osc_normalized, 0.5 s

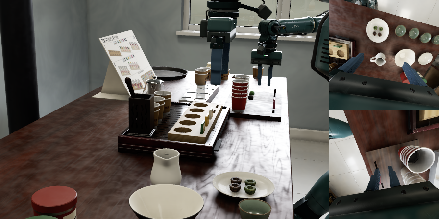R 303 -346 137, 0 0 -100, 100 0 0, 24. L 381 387 301, 0 0 -100, 0 100 0, 110. Base. Camera 264 1299 476, 24 -93 -27, -97 -26 2

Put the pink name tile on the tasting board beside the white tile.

[-0.251, -0.485, -0.237, 0.000, 0.000, 0.000, 0.57, 0.000, 0.000, 0.000, 0.000, 0.000, 0.000, -1.00, 0.000, 0.000, 0.000]
